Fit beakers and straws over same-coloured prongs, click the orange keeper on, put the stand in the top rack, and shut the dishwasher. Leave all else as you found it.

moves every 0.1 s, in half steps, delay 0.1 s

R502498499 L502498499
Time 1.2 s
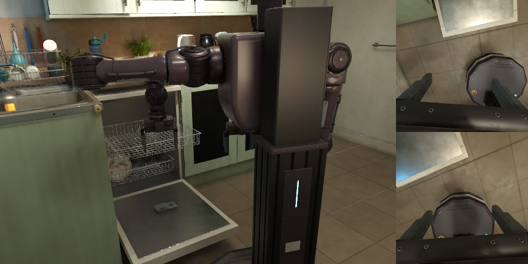C519 R541633568500600500598500521110e602602506 L459614531500600500598500521110e421528471

L502496499
R502492499e498492501 L502490499e500492503
R502484499e498484501 L502484499e500484503
R502476499e498476501 L502476499e500476503
R502470499e498470501 L502470499e500470503
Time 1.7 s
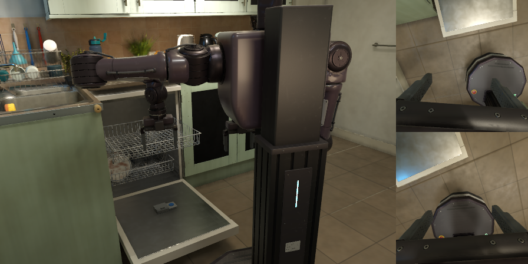C519 R541630568500600500598500521110e601599506 L458612531500600500598500521110e421525471

R502462499e498464501 L502462499e500462503
R502456499e498460501 L502456499e500460500
R502452499e497460502 L503450500e500460500
R502452499e497460502 L503452498e500460500
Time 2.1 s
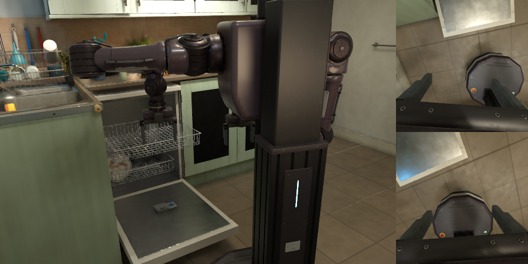C519 R541621568500600500598500521110e601591506 L458603531500600500598500521110e421516471

R503454500e498460504 L503454498e500460500
R503458500e500460503 L503458498e500460503
R502460499e498460501 L502460499e500460503
R502460499e498460501 L502458499e500460503
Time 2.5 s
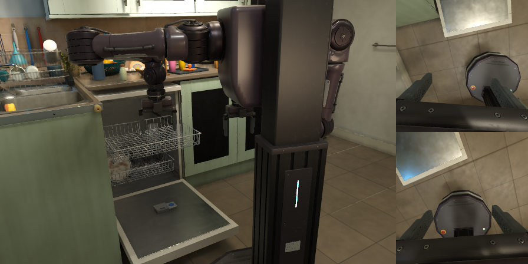C519 R541611568500600500598500521110e601582506 L459593531500600500598500521110e421507471

R503462498e500460500 L502460499e500460503
R503460498e500460500 L502460499e500460503
R502458499e498460501 L502458499e500460500
R502460499e498460501 L503458498e500458503
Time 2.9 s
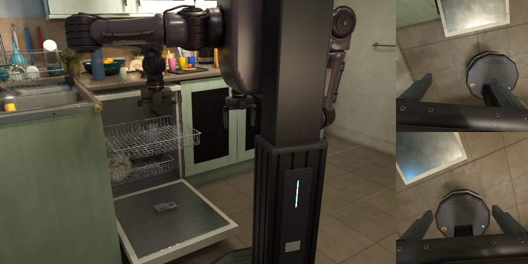C519 R541602568500600500598500521110e601573506 L458584531500600500598500521110e421498471

R502458499e498460501 L503458498e500458503
R502460499e498460501 L502458499e500460503
R502460499e498460501 L502460499e500460503
R503458498e498460501 L502458499e500460503
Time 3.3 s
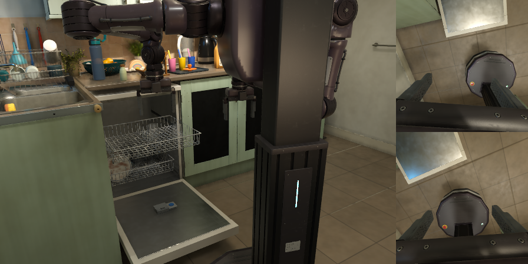C519 R541593568500600500598500521110e601564506 L458575531500600500598500521110e421489471

R502458499e498460501 L503458498e500460503
R502462499e500460503 L503460498e500460503
R502460499e500460503 L502458499e500460503
R502460499e498460501 L502458499e500460503
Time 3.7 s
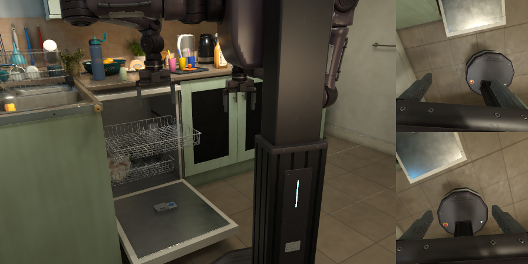C519 R541584568500600500598500521110e601555506 L458566531500600500598500521110e421480471

R502458499e498460501 L503458498e500460503
R503460498e498460501 L503460498e500460503
R504460499e498460501 L502460499e500460503
R504458499e498460501 L502458499e500460503
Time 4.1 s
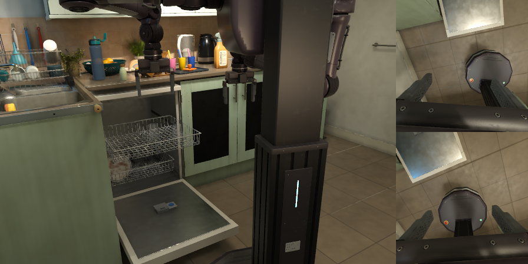C519 R541575568500600500598500521110e601546506 L458557531500600500598500521110e421471471

R502458499e498460501 L503458498e500460503
R502462499e498460501 L503460498e500460503
R502460499e498460501 L502460499e500460503
R502458499e498460501 L502458499e500458503
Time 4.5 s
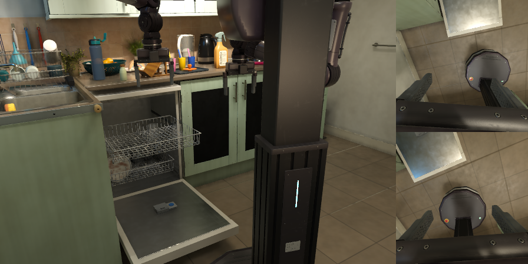C519 R541566568500600500598500521110e601537506 L458548531500600500598500521110e421462471

R502458499e498460501 L503458498e500458503
R503460498e498460501 L504458499e500460503
R503460498e498460501 L502460499e500460503
R502462499e500460503 L503462498e500460503
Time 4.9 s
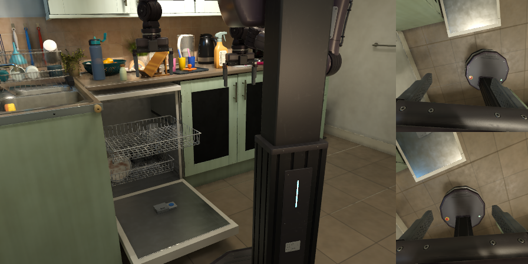C519 R541557568500600500598500521110e601528506 L459539531500600500598500521110e421453471

R502466499e501460502 L503466498e500460503
R503472498e500464500 L502472499e500464503
R503480498e500474500 L502478499e500474503
R502488499e498488501 L503486498e500486503
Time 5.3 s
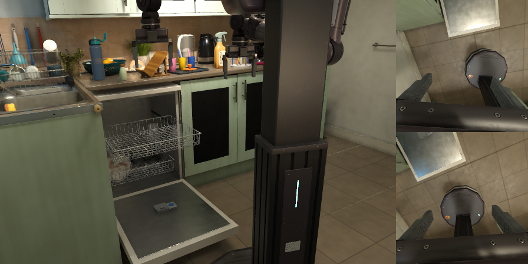C519 R541550568500600500598500521110e602520505 L458532531500600500598500521110e421446471

hold
hold
hold
R505498496503500500500 L503498500
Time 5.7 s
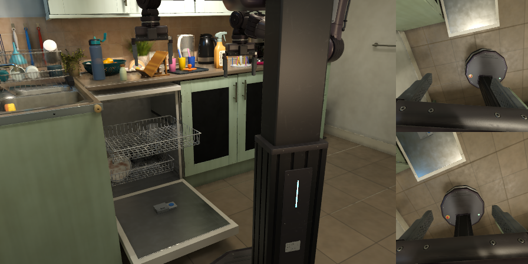C519 R541550568500600500598500521110e602520505 L458531531500600500598500521110e421445471

R508504484510500500500 L504498505506502501500
R513512470517498499500 L504496512513504500500
R518518458526496501500 L505494519518506501500
R519520453533496500500 L505496524522508503500
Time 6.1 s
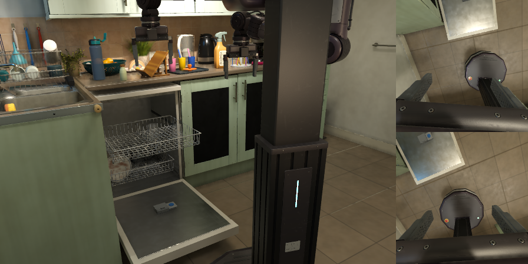C519 R542552564501599510598497522110e615519505 L458531533500600506598499519110e422446467

R520520457534494502500 L506496528525508503500
R521518471532490503500 L506496531527508502500
R522514486531486504500 L504498532527508499500
R529508498528484507500 L503498530526508501500
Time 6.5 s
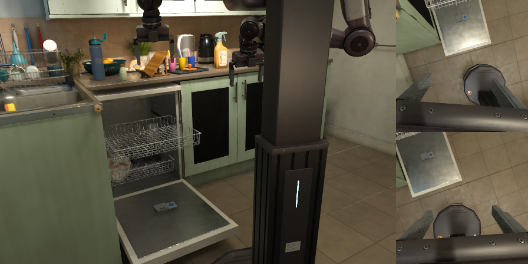C519 R546556555498594535596492527110e638509525 L460531540500597525599497512110e424449459

R535500513523482507500 L503496528524508502500
R538492524519480508500 L504494525524508502500
R546484533513476507500 L506494521524508502500
R557478542508472507500 L507496520524508502500
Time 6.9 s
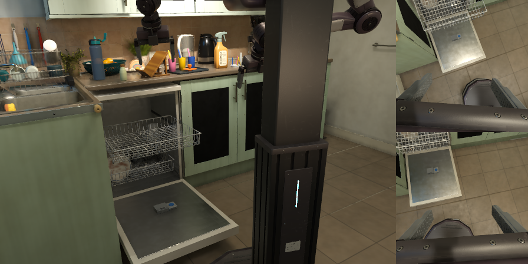C519 R554556559487586549592492539110e651488546 L460530546501591542600496505110e427450450

R568472543505468506500e582384502 L506496521526508501500
R574468541502466506500e585384473 L509496521527508502500
R579466538498466504500 L507494522527508502500e513490480
R583466532497466502500 L507494522527508502500e504480492
